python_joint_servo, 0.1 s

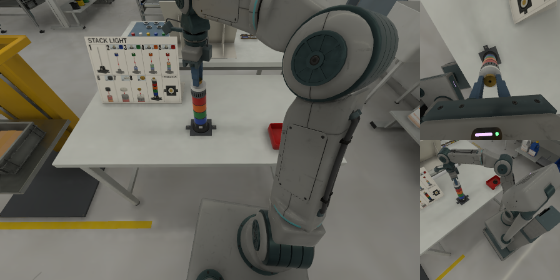R joints -4 21 41 80 -13 83 -38, 480 277 1037, 0 1 -100, 99 -14 0, 27. Torso joints 371. Base. Head 9 54. Camera -5 162 1372, 58 9 -81, 15 -99 0
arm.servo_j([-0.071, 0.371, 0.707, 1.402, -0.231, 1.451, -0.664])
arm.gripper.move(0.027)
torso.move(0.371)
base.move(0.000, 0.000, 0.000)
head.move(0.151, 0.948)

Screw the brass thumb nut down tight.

arm.servo_j([-0.141, 0.353, 0.602, 1.399, -0.193, 1.450, -0.192])
arm.gripper.move(0.019)
base.move(0.000, 0.000, -0.001)
